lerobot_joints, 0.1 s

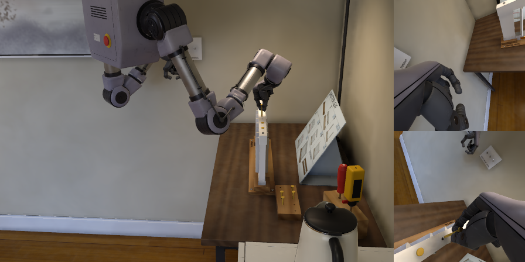R joints 10 19 118 60 -98 -61, 456 -225 281, 20 6 -98, 12 99 9, 0, tips 15 38 125, 21 53 126, 5 44 68, -12 41 60, -27 38 54. L joints -3 2 139 0 -106 -1, 370 286 306, -12 5 -99, -99 0 12, 9, tips 15 -29 108, 22 -63 109, 5 -43 74, -11 -40 66, -27 -37 60. Torso joints 673. Base. Camera -700 -1418 853, 53 76 -37, 81 -59 -3
{"right_j1.pos": 9.6, "right_j2.pos": 19.0, "right_j3.pos": 117.6, "right_j4.pos": 60.1, "right_j5.pos": -98.2, "right_j6.pos": -61.2, "right_grip.pos": 0, "right_thumb_x.pos": 15.2, "right_thumb_y.pos": 38.3, "right_thumb_z.pos": 125.0, "right_index_x.pos": 20.9, "right_index_y.pos": 53.2, "right_index_z.pos": 126.2, "right_middle_x.pos": 5.0, "right_middle_y.pos": 43.5, "right_middle_z.pos": 67.5, "right_ring_x.pos": -11.5, "right_ring_y.pos": 41.3, "right_ring_z.pos": 60.0, "right_little_x.pos": -27.3, "right_little_y.pos": 38.4, "right_little_z.pos": 54.3, "left_j1.pos": -2.7, "left_j2.pos": 2.4, "left_j3.pos": 138.6, "left_j4.pos": -0.3, "left_j5.pos": -106.0, "left_j6.pos": -0.5, "left_grip.pos": 9, "left_thumb_x.pos": 15.4, "left_thumb_y.pos": -29.3, "left_thumb_z.pos": 107.8, "left_index_x.pos": 22.4, "left_index_y.pos": -63.1, "left_index_z.pos": 109.3, "left_middle_x.pos": 5.0, "left_middle_y.pos": -43.3, "left_middle_z.pos": 73.8, "left_ring_x.pos": -11.3, "left_ring_y.pos": -40.1, "left_ring_z.pos": 66.0, "left_little_x.pos": -27.0, "left_little_y.pos": -37.4, "left_little_z.pos": 59.5, "t1.pos": 672.8, "forward.pos": 0.0, "left.pos": 0.0, "turn_left.pos": 0.0}

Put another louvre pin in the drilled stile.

{"right_j1.pos": 9.6, "right_j2.pos": 18.9, "right_j3.pos": 117.1, "right_j4.pos": 59.9, "right_j5.pos": -98.0, "right_j6.pos": -61.7, "right_grip.pos": 0, "right_thumb_x.pos": 17.1, "right_thumb_y.pos": 43.8, "right_thumb_z.pos": 123.6, "right_index_x.pos": 19.9, "right_index_y.pos": 48.0, "right_index_z.pos": 124.4, "right_middle_x.pos": 5.0, "right_middle_y.pos": 43.5, "right_middle_z.pos": 67.6, "right_ring_x.pos": -11.4, "right_ring_y.pos": 41.1, "right_ring_z.pos": 59.3, "right_little_x.pos": -27.1, "right_little_y.pos": 38.5, "right_little_z.pos": 54.2, "left_j1.pos": -2.7, "left_j2.pos": 2.4, "left_j3.pos": 138.6, "left_j4.pos": -0.2, "left_j5.pos": -106.0, "left_j6.pos": -0.5, "left_grip.pos": 9, "left_thumb_x.pos": 15.4, "left_thumb_y.pos": -29.3, "left_thumb_z.pos": 107.8, "left_index_x.pos": 22.3, "left_index_y.pos": -63.2, "left_index_z.pos": 109.3, "left_middle_x.pos": 5.0, "left_middle_y.pos": -43.5, "left_middle_z.pos": 73.1, "left_ring_x.pos": -11.4, "left_ring_y.pos": -40.1, "left_ring_z.pos": 65.3, "left_little_x.pos": -27.3, "left_little_y.pos": -37.3, "left_little_z.pos": 58.9, "t1.pos": 672.8, "forward.pos": -0.1, "left.pos": 0.0, "turn_left.pos": 0.0}
